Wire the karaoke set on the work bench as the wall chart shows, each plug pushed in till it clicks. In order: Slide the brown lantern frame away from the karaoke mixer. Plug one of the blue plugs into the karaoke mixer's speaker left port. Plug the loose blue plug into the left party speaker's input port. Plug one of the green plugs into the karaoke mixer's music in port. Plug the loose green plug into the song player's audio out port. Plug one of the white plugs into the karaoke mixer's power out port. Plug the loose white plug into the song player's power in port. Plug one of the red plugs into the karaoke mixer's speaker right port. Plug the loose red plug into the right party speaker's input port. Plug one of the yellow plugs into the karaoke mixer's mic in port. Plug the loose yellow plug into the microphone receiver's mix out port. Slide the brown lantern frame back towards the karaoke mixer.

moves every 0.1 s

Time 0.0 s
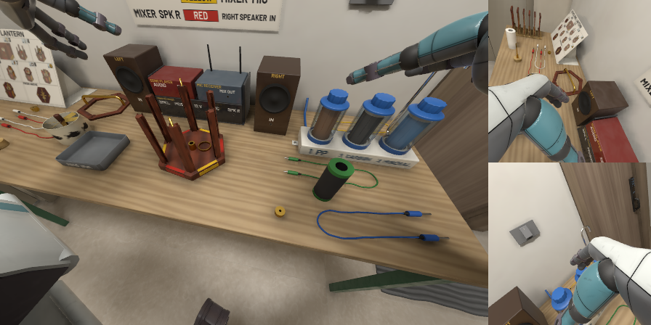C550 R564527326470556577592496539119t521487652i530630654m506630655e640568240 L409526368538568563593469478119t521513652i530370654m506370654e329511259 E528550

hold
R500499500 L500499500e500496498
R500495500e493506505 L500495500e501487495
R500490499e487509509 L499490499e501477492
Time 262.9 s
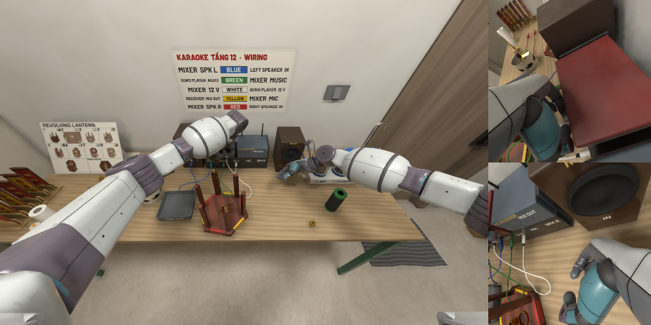C545 R542660379419541459499570571015t524533633i526583635m509555593e645581290 L475656418523597509596476514000t519456632i528432636m509444579e421594327 E500545

L500500506t507490496i502512493
L500500504500500500500t507493497i501510495
L500500502t506495498i499508496
L500501500500500500500t505495498i498506496
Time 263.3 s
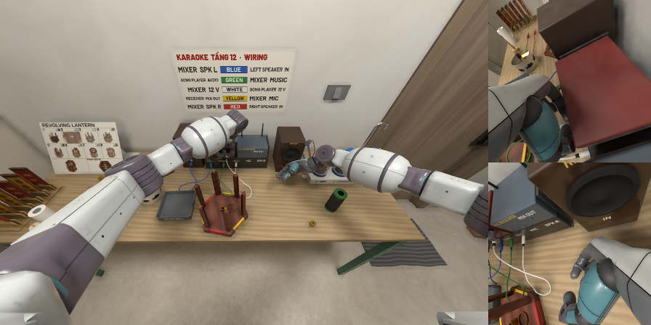C545 R542660379419541459499570571015t524533633i526583635m509555593e645581289 L475656417523597510596476514000t520457633i527432636m509444579e420594326 E500545

L500501498t504496498i500506496e497498500
L501500496t504496499i501505497
Lt503497499
Lt502497499i501504498
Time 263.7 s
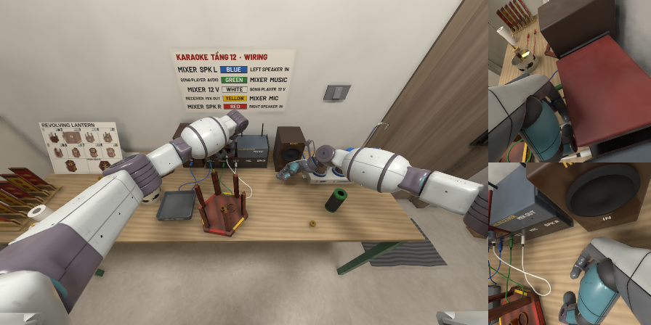C545 R542660379419541458499571571015t524533633i526583635m509555593e644581289 L475656416523597510596476514000t523458633i527432636m509444579e419593325 E500545

L500500499t500497499
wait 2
Lt500498499i500502499
Lt501500500i499500500
Lt500501500i500499500
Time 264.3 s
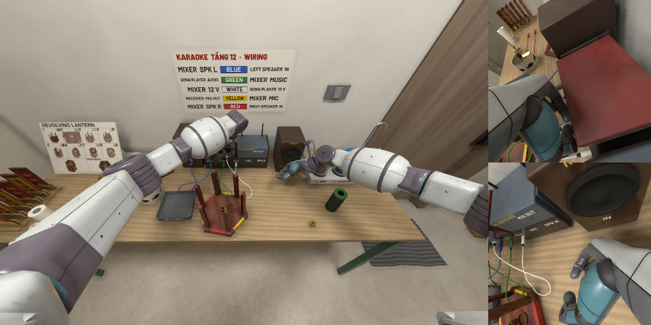C545 R542660379419541459499571571015t524533633i526583635m509555593e644581289 L475656416523597509596476514000t523458633i527432636m509444579e419593325 E500545

hold
Lt500501500i500499500
Lt500502500i500498500
Lt500506501i499494500m500500501
Lt501508500i499488499m500501506
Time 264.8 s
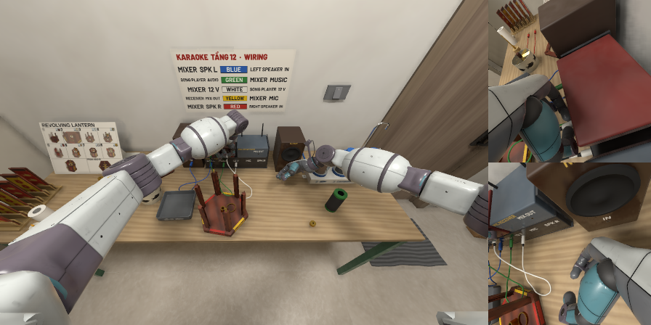C545 R542660379419541459499571571015t524533633i526583635m509555593e644581289 L475656416523597509596476514007t523463633i527427636m509444579e419594325 E500545

Lt501509502i499488500m500500507
Lt501504500i499492500m500500507
Lt500501500i499497500m499500507
Lt500498499m499501506
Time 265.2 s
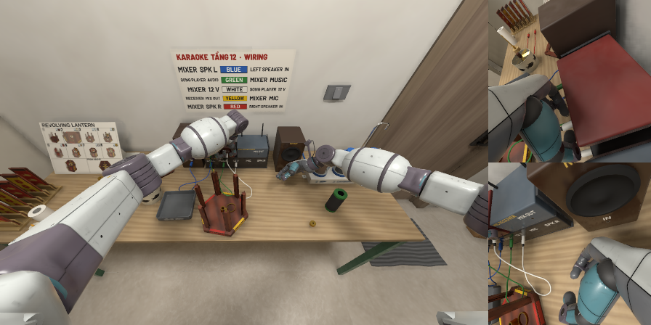C545 R542660379419541459499571571015t524533633i526583635m509555593e644581289 L475656416523597509596476514017t524468634i526417635m508445589e419593325 E500545

Lm500501505
hold
L499495498
L497487494
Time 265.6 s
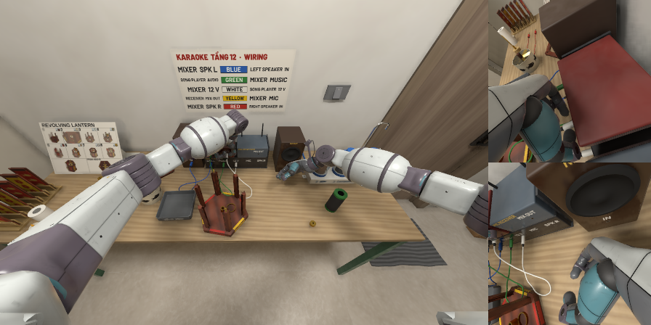C545 R542660379419541459499571571015t524533633i526583635m509555593e644581289 L475655415523597509596476514015t524467633i526417635m509446593e419593325 E500545

L495481486
L496482474
L496487464e474504489
L498490460e471497491
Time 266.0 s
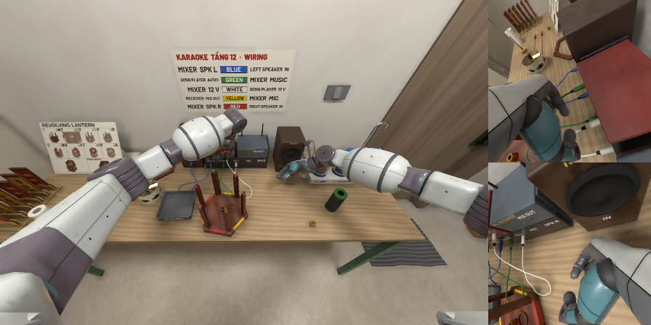C545 R542660379419541459499571571015t524533633i526583635m509555593e644581289 L473648405523597510596476514015t524467633i526417635m509446593e411594322 E500545

L499492463e473489495
L499496470e478485498
L499498480e486487500
hold
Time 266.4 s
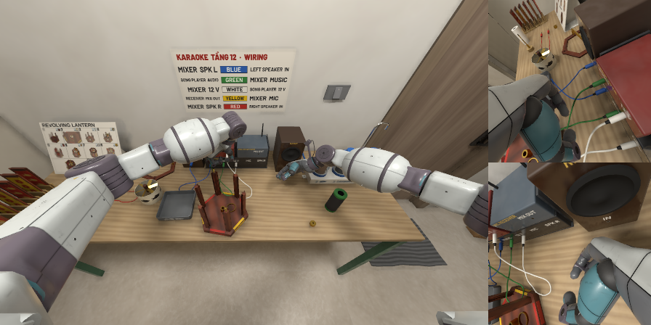C545 R542660379419541459499570571015t524533633i526583635m509555593e644581289 L473646394523597510596476514015t524467633i526417635m509446593e401590321 E500545

hold
L501501500
hold
R500498500 L500497500
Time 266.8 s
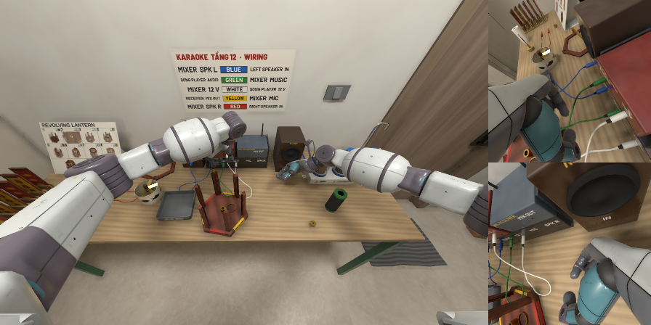C545 R542660379419541459499571571015t524533633i526583635m509555593e644581289 L473647394523597509596476514015t524467633i526417635m509446593e401589321 E500545

R500489500 L500487500e497487505
R500477500 L500475500500501500500e493472509
R501462501502501498500 L498459500502504500500e486453511
R501453500504503496500 L495451499504507500500e480442508
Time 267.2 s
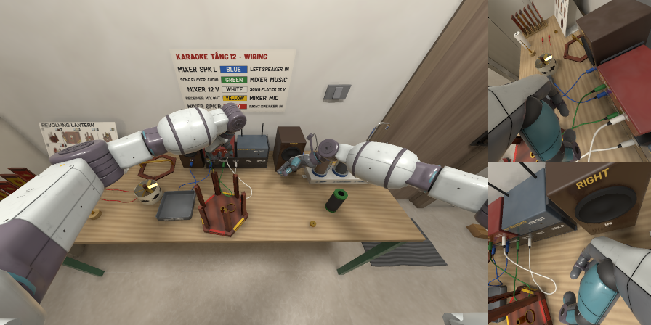C545 R543649379419543460501569572015t524533633i526583635m509555593e647577288 L473635393523597511597476510015t524467633i526417635m509446593e398579323 E500545

R501447501507506493500 L492450497507511500500e475449501
R500448501509508491500 L490457495509515500500e472466493
R499451503510509490500 L489465494510517500500e470479488
R499453504511509490500 L489465497511516500500e470481486
